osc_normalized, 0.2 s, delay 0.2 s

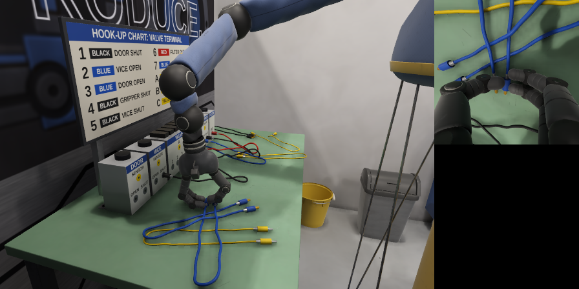R 681 -87 859, -16 -4 -99, 98 -13 -15, 5, tips 0 -15 154, 15 12 161, -15 15 162. Base. Camera 673 595 1287, -3 -94 -33, -100 3 0

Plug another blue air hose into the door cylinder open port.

[-0.001, 0.002, 0.089, 0.000, 0.000, 0.000, 1.00, 0.000, 0.014, 0.011, 0.000, -0.016, 0.000, 0.000, -0.011, 0.001, 0.000, 0.000, 0.000]
